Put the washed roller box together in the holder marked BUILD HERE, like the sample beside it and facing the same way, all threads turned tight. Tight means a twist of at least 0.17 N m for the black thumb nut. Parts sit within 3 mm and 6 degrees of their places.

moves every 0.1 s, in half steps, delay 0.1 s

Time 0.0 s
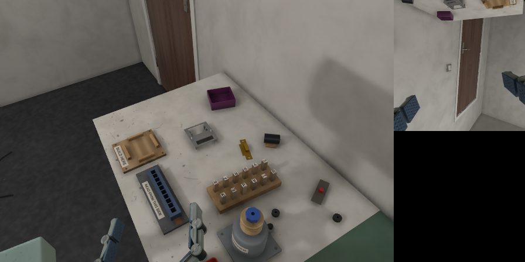C546 R472608304505508600406533502138e421529249

hold
B501502500
B503506500
B505512500
B508517500
B510523500
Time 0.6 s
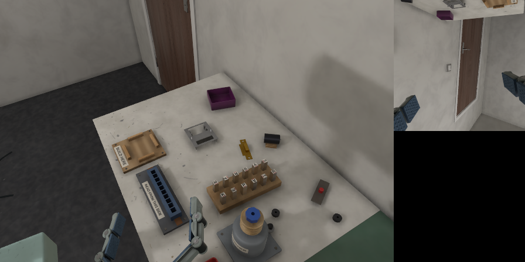C546 R472608308505508600406533502138e421529252

B512527500
B514531500
B515533499
B515535499
B516535500
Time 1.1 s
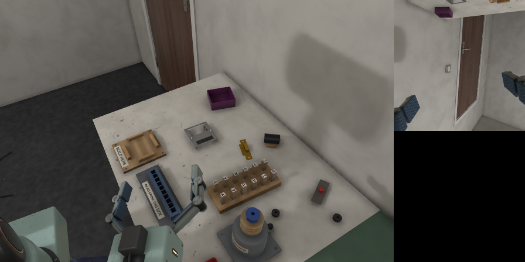C546 R472608324505508600406533503138e422529269

B516535500
B515534500
B514532500
B513529500
B511524500
